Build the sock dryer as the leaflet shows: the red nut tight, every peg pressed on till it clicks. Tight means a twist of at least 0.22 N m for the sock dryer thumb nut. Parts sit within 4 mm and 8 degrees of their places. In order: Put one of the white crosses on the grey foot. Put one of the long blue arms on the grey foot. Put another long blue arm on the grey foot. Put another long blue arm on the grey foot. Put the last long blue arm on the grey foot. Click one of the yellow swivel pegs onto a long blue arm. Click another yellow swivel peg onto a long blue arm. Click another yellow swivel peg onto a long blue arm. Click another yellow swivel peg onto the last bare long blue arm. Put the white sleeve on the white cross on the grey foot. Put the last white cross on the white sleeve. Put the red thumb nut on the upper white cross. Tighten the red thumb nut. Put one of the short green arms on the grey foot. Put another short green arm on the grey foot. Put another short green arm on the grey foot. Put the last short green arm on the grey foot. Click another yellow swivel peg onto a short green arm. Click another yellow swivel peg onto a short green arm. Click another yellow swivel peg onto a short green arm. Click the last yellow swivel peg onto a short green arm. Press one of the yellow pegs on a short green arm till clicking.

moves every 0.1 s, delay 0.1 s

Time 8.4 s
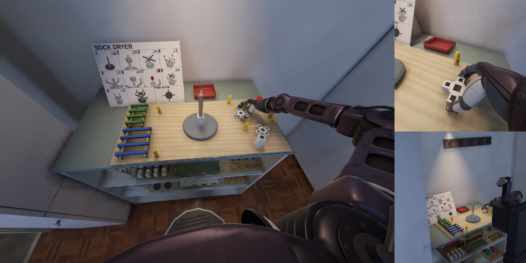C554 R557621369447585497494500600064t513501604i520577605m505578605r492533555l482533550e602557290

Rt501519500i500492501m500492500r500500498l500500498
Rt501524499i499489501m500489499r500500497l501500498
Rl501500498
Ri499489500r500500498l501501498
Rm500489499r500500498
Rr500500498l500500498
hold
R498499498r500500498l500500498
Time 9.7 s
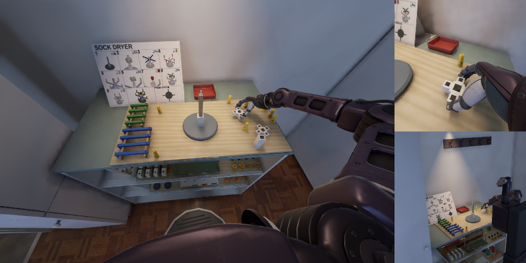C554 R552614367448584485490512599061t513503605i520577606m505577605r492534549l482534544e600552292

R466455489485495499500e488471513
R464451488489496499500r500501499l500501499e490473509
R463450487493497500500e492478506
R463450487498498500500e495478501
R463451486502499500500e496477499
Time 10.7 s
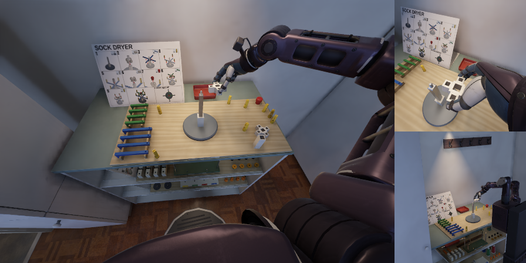C554 R515568354449584484488511599061t513503605i520577606m505577605r491536547l481536543e593528295

R465489486512502501500e491486502
R474498489509502501500
R482502492506501501500
R491502496503501501500
R496501498501500501500
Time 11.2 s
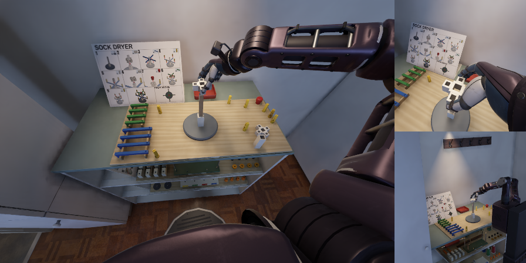C554 R505567350447585496491499600061t513503605i520577606m505577605r491536547l481536543e589523296

hold
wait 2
R499500499
R499502499
R500503499
R500504499t500522498
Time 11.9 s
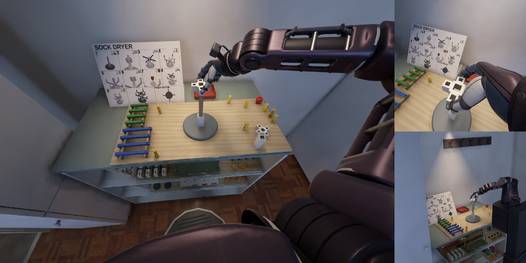C554 R505568350447585495490500600061t513503605i520577606m505577605r491536547l481536543e589524296

R499505499
R499506499
R499506500
R500505500
R500506499
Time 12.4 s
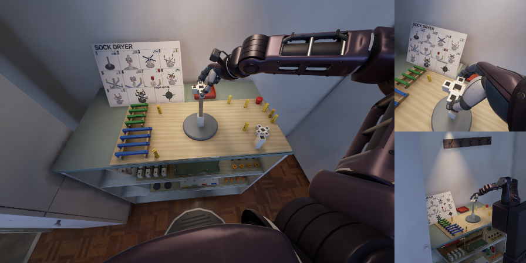C554 R505571351447585495490499600061t513503605i520577606m505577605r491536547l481536543e590525297

R499506499
R499506499500501499500
R499505499
R499505499
R499504499
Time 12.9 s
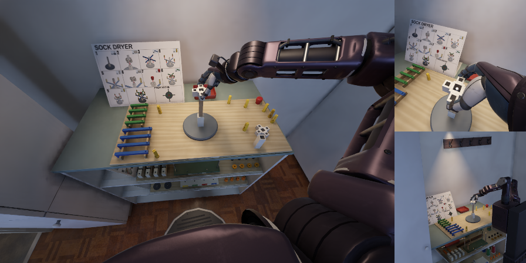C554 R505574350448585496491500600061t513503605i520577606m505577605r491536547l481536543e590527298

R499503499
R499501499
hold
hold
R499502499
R499505499
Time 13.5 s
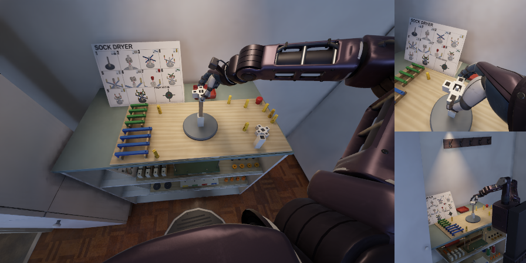C554 R505575351448585496491500600061t513503605i520577606m505577605r491536547l481536543e589527298

R499512499
R499517499e500506503
R499524499e500509504
R499528499e500513505
R499532499e500517506
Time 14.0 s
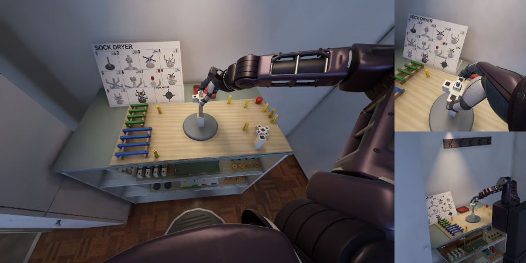C554 R505583351448585496491500600061t513503605i520577606m505577605r491536547l481536543e589531300

R499531499
R499529499
R500526499
R500521499
R499515499
